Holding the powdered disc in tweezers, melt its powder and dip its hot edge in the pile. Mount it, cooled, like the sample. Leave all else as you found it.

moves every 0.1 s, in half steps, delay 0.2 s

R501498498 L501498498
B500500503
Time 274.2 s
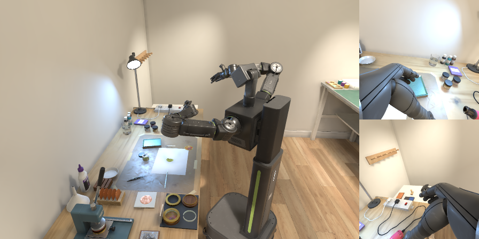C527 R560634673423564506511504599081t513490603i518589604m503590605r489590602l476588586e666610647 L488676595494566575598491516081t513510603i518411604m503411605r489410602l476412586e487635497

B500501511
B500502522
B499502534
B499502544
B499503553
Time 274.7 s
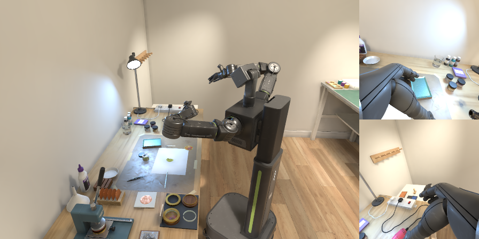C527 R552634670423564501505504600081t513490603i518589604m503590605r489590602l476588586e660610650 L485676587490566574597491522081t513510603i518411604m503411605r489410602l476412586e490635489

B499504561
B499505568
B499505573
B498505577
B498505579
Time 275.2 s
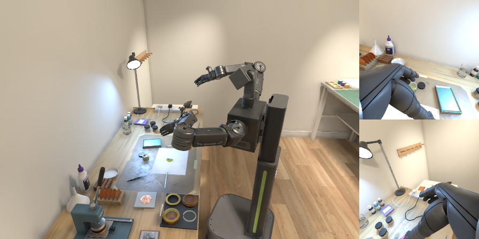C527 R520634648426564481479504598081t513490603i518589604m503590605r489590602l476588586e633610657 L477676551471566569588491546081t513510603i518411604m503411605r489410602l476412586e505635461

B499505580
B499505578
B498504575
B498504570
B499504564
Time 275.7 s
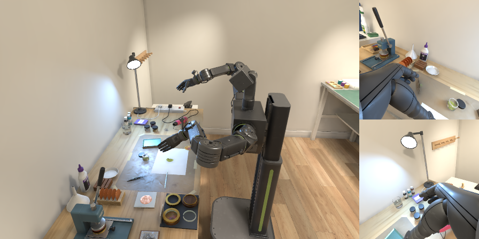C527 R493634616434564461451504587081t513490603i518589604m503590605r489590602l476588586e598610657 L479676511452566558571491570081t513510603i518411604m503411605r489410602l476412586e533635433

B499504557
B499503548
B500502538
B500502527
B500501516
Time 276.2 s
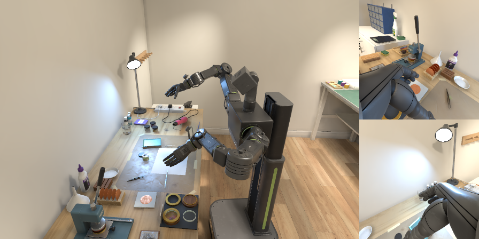C527 R481634592443564449436504577081t513490603i518589604m503590605r489590602l476588586e575610651 L487676486442566548557491582081t513510603i518411604m503411605r489410602l476412586e556635418

hold
hold
hold
hold
hold
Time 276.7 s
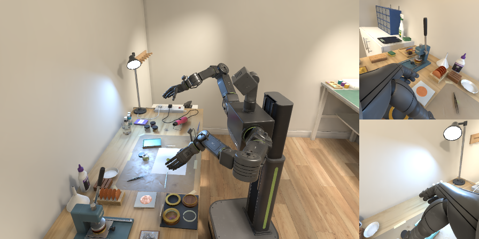C527 R480634590443564448435504576081t513490603i518589604m503590605r489590602l476588586e572610650 L488676484441566547556491583081t513510603i518411604m503411605r489410602l476412586e559635417

hold
R503494500 L503494500
R503486500e498486499 L503486500e500486500
R503472500e498472499 L503472500e499472502
R503458500e498458499 L503458500e499458502
R503446500e500450497 L502446501e500452500
R503440500e500448497 L502440501e500450500
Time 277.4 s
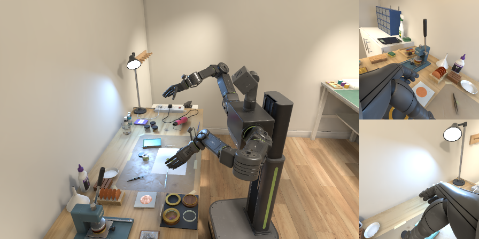C527 R480630590443564448435504576081t513490603i518589604m503590605r489590602l476588586e572606650 L488671484441566547556491583081t513510603i518411604m503411605r489410602l476412586e559631417

R503444500e500448497 L503444500e500450500
R503448500e498450499 L501450498e500452500
R502450501e498450499 L501450498e500452500
R502450501e498450499 L503450500e500452500
R503448500e498450499 L503448500e500450500
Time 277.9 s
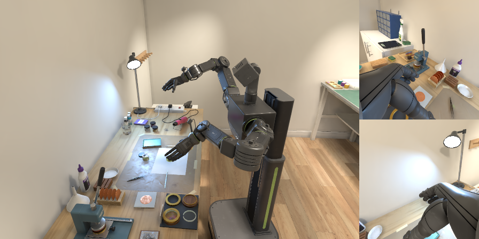C527 R480618590443564448435504576081t513490603i518589604m503590605r489590602l476588586e572595650 L488660484441566547556491583081t513510603i518411604m503411605r489410602l476412586e560620417

R503450500e498450499 L503452500e499452502
R503452500e498450499 L502452501e497452500
R503452500e498450499 L502452501e497452500
R503448500e498450499 L503448500e499450502
R503450500e497452500 L503450500e500450500
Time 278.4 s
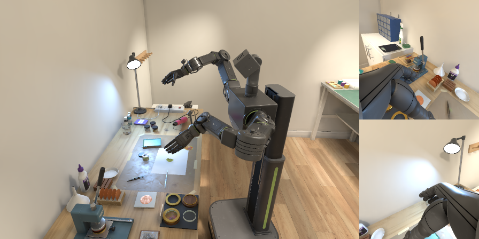C527 R480606590443564448435504576081t513490603i518589604m503590605r489590602l476588586e572584650 L488648484441566547556491583081t513510603i518411604m503411605r489410602l476412586e560609417

R503450500e498450499 L503450500e500450500
R503452500e498450499 L503452500e499452502
R503452500e498450499 L501452498e499452502
R503458500e497454500 L503458500e497454500
R503468500e496460502 L503468500e497462500
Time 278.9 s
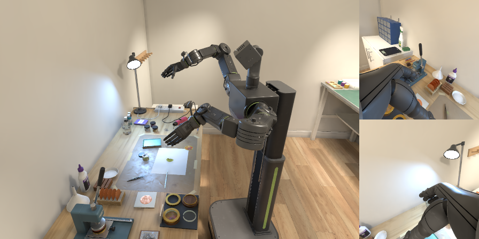C527 R480595590443564448435504576081t513490603i518589604m503590605r489590602l476588586e572573650 L488637484441566547556491583081t513510603i518411604m503411605r489410602l476412586e560598417

L502482501
hold
hold
R502496501
hold
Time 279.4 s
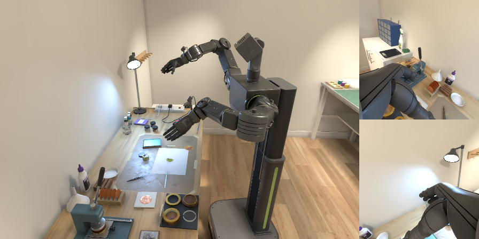C527 R480592590443564448435504576081t513490603i518589604m503590605r489590602l476588586e572568650 L488633484441566547556491583081t513510603i518411604m503411605r489410602l476412586e559593417

hold
hold
B501500494
B502500482
B504500467
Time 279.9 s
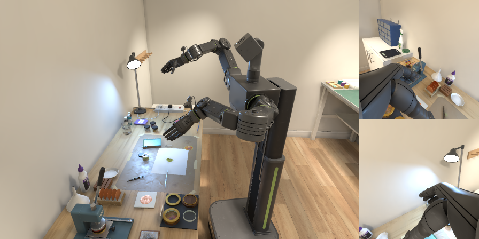C527 R480591591443564448435504576081t513490603i518589604m503590605r489590602l476588586e573568650 L487633485442566547556491582081t513510603i518411604m503411605r489410602l476412586e558593417

B505500455
B506501444
B507501435
B508500429
B509500426
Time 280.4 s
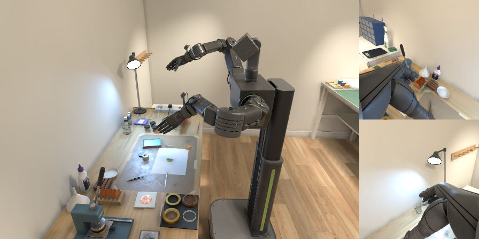C527 R489591612435564459450504586081t513490603i518589604m503590605r489590602l476588586e590568654 L477633506451566557570491571081t513510603i518411604m503411605r489410602l476412586e535593427

B509500426
B508500428
B508500433
B507501441
B506501451
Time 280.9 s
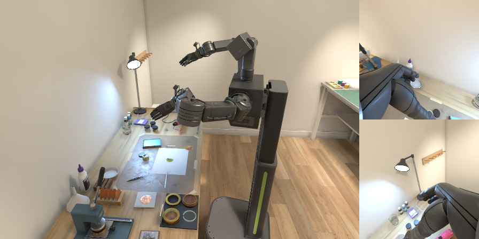C527 R509591641426564478475504597081t513490603i518589604m503590605r489590602l476588586e618568654 L469633542468566568586491550081t513510603i518411604m503411605r489410602l476412586e504593450

B504500463
B502500477
B501500491
hold
hold
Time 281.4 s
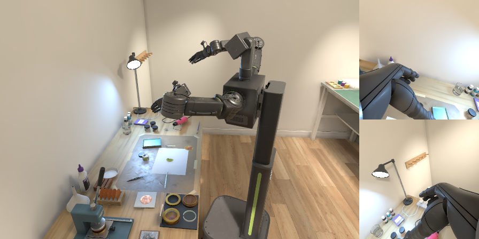C527 R520591652424564487487504599081t513490603i518589604m503590605r489590602l476588586e630568651 L469633558476566571592491539081t513510603i518411604m503411605r489410602l476412586e492593463

hold
hold
hold
hold
hold
Ri501500500r500493501l500499501
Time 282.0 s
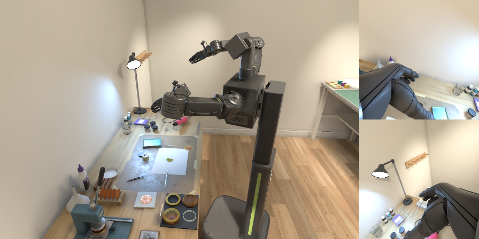C527 R520591651424564487486504599081t513490603i518589604m503590605r489590602l476588586e629568652 L469633558476566571592491539081t513510603i518411604m503411605r489410602l476412586e492593463

Rm501500500r500468497l501483506
Ri502500500m502500500r501447475l505456499
Rr502454458l506447476
Rr502476461l504464460
Rr501495479l501488466
Rr500500491l500500484
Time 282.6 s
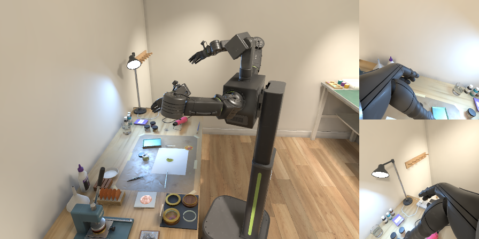C527 R520591651424564487486504599081t513490603i520589604m505590605r491534565l482532567e629568652 L469633558476566571592491539081t513510603i518411604m503411605r489410602l476412586e492593463

Rr500500495l501500496
Rl500500498
R504506495494498501500
R505516491484496500500e505508504
R507528485470494499500e511514506
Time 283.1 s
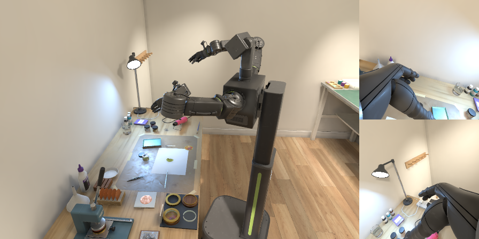C527 R520592651424564486486505599081t513489603i520589604m505590605r492533556l482533550e630568652 L469633558476566571592491539081t513510603i518411604m503411605r489410602l476412586e492593463

R509534479456492501500e514522508
R509540469441488504500e520532513
R508538461427488509500e522542517
R507532452414488516500e524550519
R504516450401490522500e524558521
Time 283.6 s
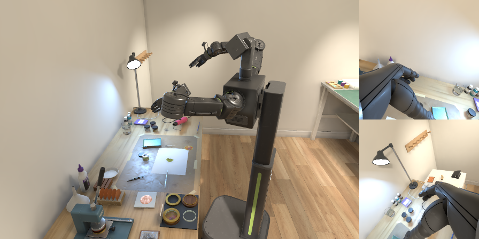C527 R521599645425552460479539590081t513489603i520589604m505590605r492533556l482533550e633574654 L469633558476566571592491539081t513510603i518411604m503411605r489410602l476412586e492593463

R499498453391492529500e523566523
R494480465382498534500e519576525
R488466486371508538500e513584526
R485462516363518538500e506592525
R479472550360530532500e497592523
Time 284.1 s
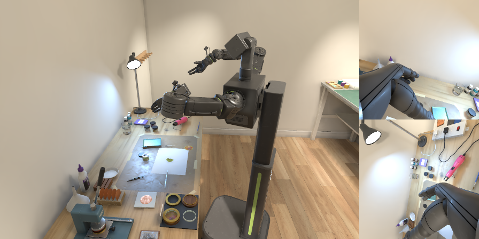C527 R520596636422485439460586531081t513489603i520589604m505590605r492533556l482533550e638589659 L469633558476566571592491539081t513510603i518411604m503411605r489410602l476412586e492593463

R472500577359540524500e490596523
R467542594359548508500
R463592593361552490500
R463642573365550470500
R466690540373546448500
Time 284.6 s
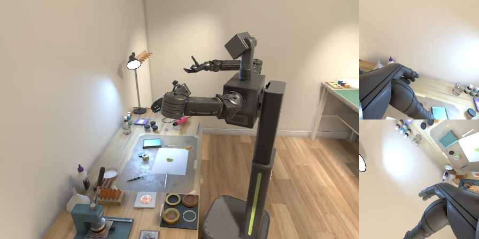C527 R513598655420441513442568455081t513489603i520589604m505590605r492533556l482533550e636610664 L469633558476566571592491539081t513510603i518411604m503411605r489410602l476412586e492593463

R481742511382542427500
R507778478392536407500
R540786440401526396500
R571764400410514391500
R593726372419502393500
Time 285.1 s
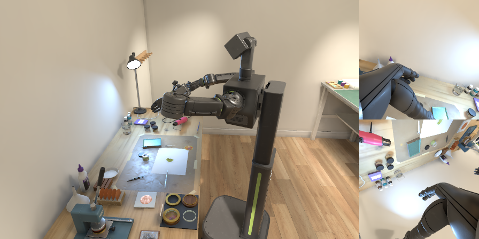C527 R510654659425525561451541423081t513489603i520589604m505590605r492533556l482533550e626627665 L469633558476566571592491539081t513510603i518411604m503411605r489410602l476412586e492593463

R607682358427492399500
R612636354435486408500
R609594364443482420500
R600560383452480432500
R584536406459482445500e473528492
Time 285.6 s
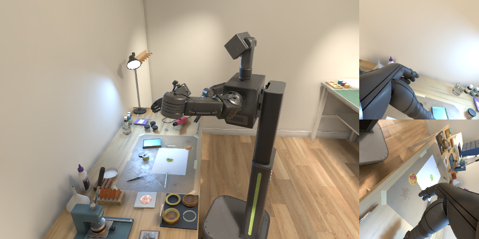C527 R537698624475595520481516403081t513489603i520589604m505590605r492533556l482533550e618639663 L469633558476566571592491539081t513510603i518411604m503411605r489410602l476412586e492593463

R564520428469484458500e478520495
R544508453479488471500
R525502474490494484500
R510500490495498493500
hold
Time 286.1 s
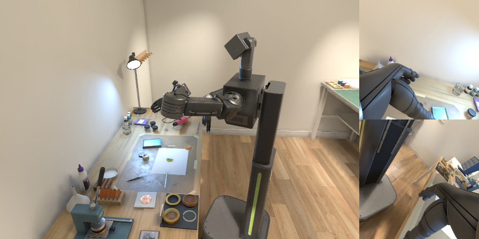C527 R549702611499600501493501400081t513489603i520589604m505590605r492533556l482533550e614644662 L469633558476566571592491539081t513510603i518411604m503411605r489410602l476412586e492593463

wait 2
Lr500501500
Li501500500r500515501l500505502
Li502500500m501500500r500540492l502528506
Lm502500500r502553468l506550491
Lr502539454l506548467
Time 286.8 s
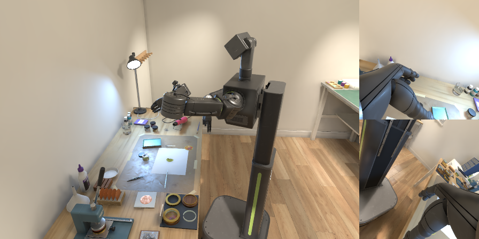C527 R549702611500600500493500400081t513489603i520589604m505590605r492533556l482533550e614644662 L469633558476566571592491539081t513510603i519411604m504411605r489427603l477421589e492593463

Ll502527462
hold
Ll500498491
Lr500500498l501500496
L501500498
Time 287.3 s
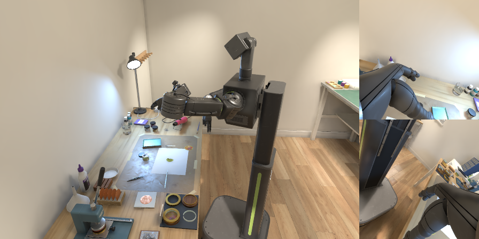C527 R549702611500600500493500400081t513489603i520589604m505590605r492533556l482533550e614644662 L469633558476566571592491539081t513511603i520411604m505411605r491466557l481467554e492593463

L497502500496504499500l501500499
L490508503490506500500l500500499e495508503
L485512506483512499500e491514508
L479520507476516499500e489520511
L474524507471522498500e489522511
L468530505467526497500e489526511
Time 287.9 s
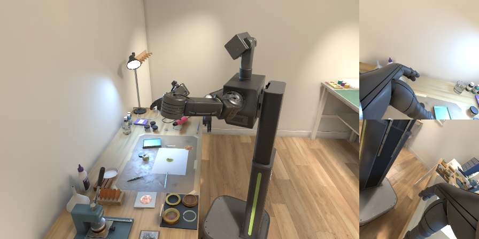C527 R549702611500600500493500400081t513489603i520589604m505590605r492533556l482533550e614644662 L467635559480571567593493535081t513511603i520411604m505411605r491466555l482467550e491595464

L462534506464532494500e487532510
L459540503462538493500e486542514
L456546501461544492500e486546514
L453550499462550493500e487552513
L449554493465554493500e490556510
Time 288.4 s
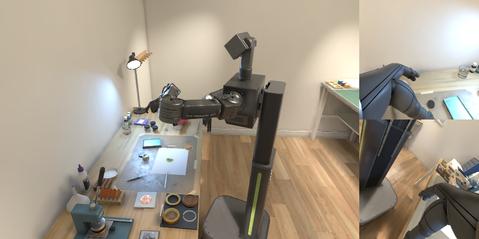C527 R549702611500600500493500400081t513489603i520589604m505590605r492533556l482533550e614644662 L458645560499589545599496510081t513511603i520411604m505411605r491466555l482467550e488602466

Re498502499 L447560486471558492500e493560509
L446566478473562492500e497566508
L445570470479564494500e498566509
L444574461484564498500e502570507
L443580453489562501500e506570505
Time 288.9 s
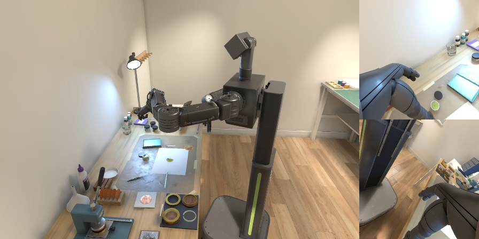C527 R549702611500600500493500400081t513489603i520589604m505590605r492533556l482533550e614644662 L448657557519596521595488471081t513511603i520411604m505411605r491466555l482467550e487616469

L445586444495560503500e510564500
L448592436499556507500e514564498
L451594426501552511500e518564496
L456596420503546515500e521564496
L463596415502540517500e522556495
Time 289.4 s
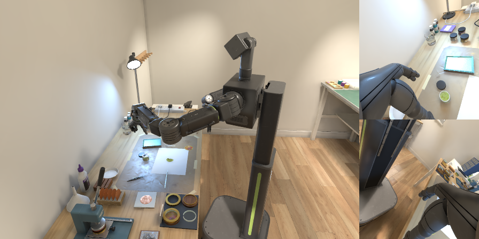C527 R549702611500600500493500400081t513489603i520589604m505590605r492533556l482533550e614644662 L435676545524597505572486432081t513511603i520411604m505411605r491466555l482467550e489631469

L470596412502536520500e523552493
L475592412502530520500e523546493
L484584414500526520500e523542493
L490576419498520519500
L494566427498516516500
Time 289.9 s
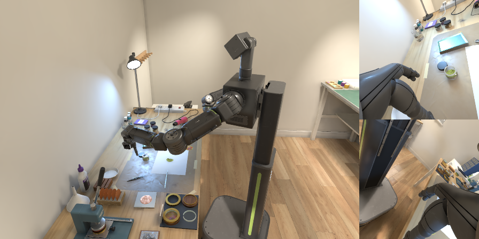C527 R549702611500600500493500400081t513489603i520589604m505590605r492533556l482533550e614644662 L426698526512599503551496414081t513511603i520411604m505411605r491466555l482467550e495642467

L497556436497512513500
L500542449499510512500
L502528466498506509500
L503516480498504506500
hold
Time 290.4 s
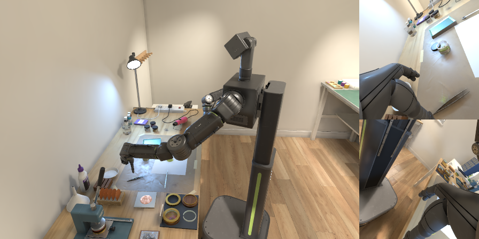C527 R549702611500600500493500400081t513489603i520589604m505590605r492533556l482533550e614644662 L424711511502600501542500409081t513511603i520411604m505411605r491466555l482467550e498647465

hold
hold
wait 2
L503496500
L504496501
L504496501
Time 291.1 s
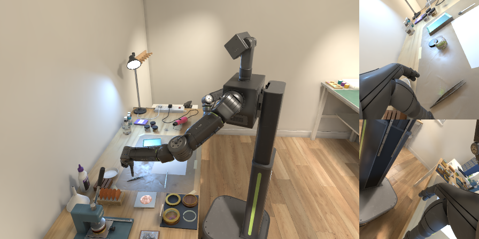C527 R549702611500600500493500400081t513489603i520589604m505590605r492533556l482533550e614644662 L424713509500600500541500409081t513511603i520411604m505411605r491466555l482467550e499647465

hold
hold
L503508500t500498500i500504501m500502500
L503518500t500493501i500510501m500507500
L503530500t500488501i500514501m500512500
L502536501t500485501i500512500m500512500
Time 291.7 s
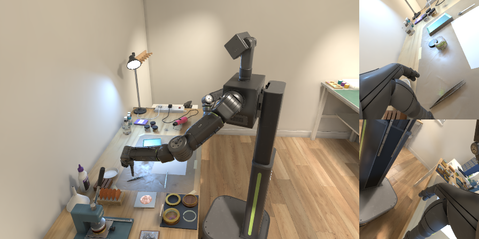C527 R549702611500600500493500400081t513489603i520589604m505590605r492533556l482533550e614644662 L425714509500600500541500409081t513508604i520416605m505413605r491466555l482467550e499648465

L502538501t500487500i500511500m500512500
L503534500500502500500t500488500i500511500m500512500
L503530500t500487500i500511500m500512500
L504526501t500488500i500512500m500512500
L503524500t500489500i500505500m500511500
